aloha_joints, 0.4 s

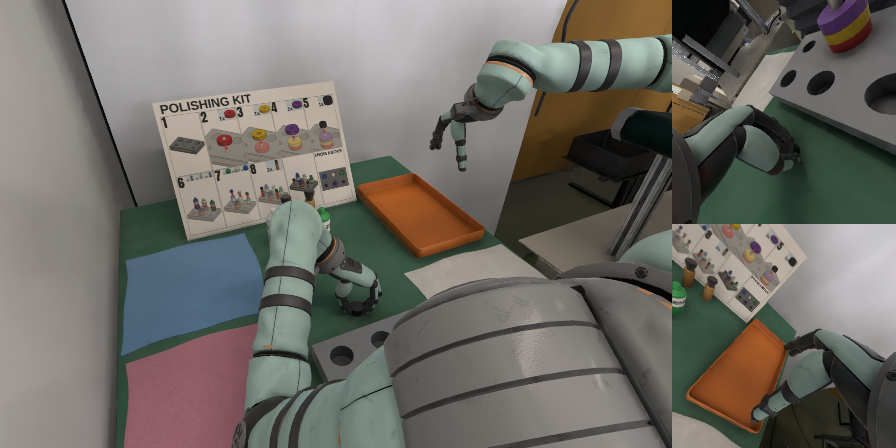R joints 96 45 -77 96 -146 90 -130, 576 -62 210, 0 0 -100, 100 0 0, 81, tips 13 -10 103, 18 89 104, 3 90 105. L joints 28 25 -9 98 111 -127 -23, 428 171 15, 0 0 -100, 18 98 0, 16, tips 13 -25 104, 18 -52 105, 3 -55 105. Torso joints 240. Base. Camera -11 349 532, 78 -25 -58, -30 -95 0
[0.491, 0.431, -0.154, 1.710, 1.945, -2.218, -0.401, 0.20, 0.013, -0.025, 0.104, 0.018, -0.052, 0.105, 0.003, -0.055, 0.105, 1.674, 0.787, -1.348, 1.676, -2.557, 1.568, -2.268, 1.00, 0.013, -0.010, 0.103, 0.018, 0.089, 0.104, 0.003, 0.090, 0.105, 0.240, 0.000, 0.000, 0.000]

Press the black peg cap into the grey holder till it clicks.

[0.510, 0.470, -0.172, 1.750, 1.995, -2.217, -0.345, 0.02, 0.014, -0.039, 0.099, 0.017, -0.043, 0.102, 0.003, -0.048, 0.103, 1.674, 0.787, -1.348, 1.676, -2.557, 1.568, -2.268, 1.00, 0.013, -0.010, 0.103, 0.018, 0.089, 0.104, 0.003, 0.090, 0.105, 0.240, 0.000, 0.000, 0.000]
